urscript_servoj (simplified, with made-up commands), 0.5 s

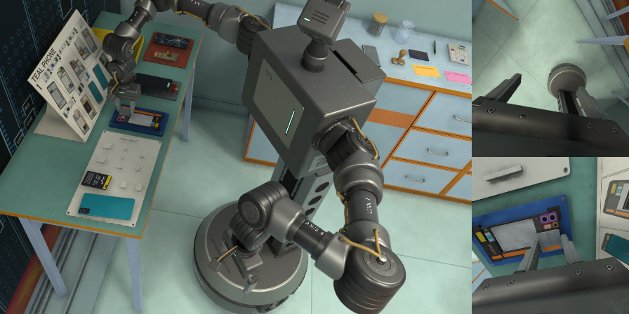R joints 90 64 -119 101 -62 -6 -109, 435 -476 836, 0 0 -100, 82 -57 0, 42. L joints 114 54 -106 131 -83 13 166, 408 335 1039, 0 0 -100, 0 -100 0, 110. Torso joints 763. Base. Camera 738 650 2011, -39 -50 -77, -88 46 15
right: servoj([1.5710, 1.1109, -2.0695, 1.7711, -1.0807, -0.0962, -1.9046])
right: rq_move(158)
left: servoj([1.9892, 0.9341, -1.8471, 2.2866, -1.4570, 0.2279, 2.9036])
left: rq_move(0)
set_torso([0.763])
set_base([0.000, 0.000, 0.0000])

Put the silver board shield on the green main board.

right: servoj([1.5649, 1.1088, -2.0699, 1.7646, -1.0768, -0.0969, -1.9037])
right: rq_move(135)
set_base([0.000, 0.000, -0.0003])
